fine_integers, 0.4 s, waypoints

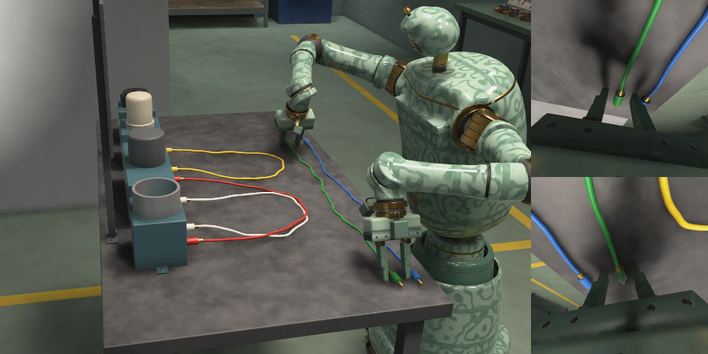R 484 -235 15, 1 -41 -91, 100 2 0, 40. L 467 523 15, 0 41 -91, -100 -2 -1, 38. Base. Camera 1023 1574 754, -23 -88 -41, -97 24 3
48402,-23530,1505,19619,20089,-4221,4036,46665,52267,1518,-20059,19642,4267,3815,0,0,0

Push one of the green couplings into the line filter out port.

48370,-23573,1357,19623,20091,-4230,31,46587,52313,1266,-20195,19640,4332,23,-5,2,8
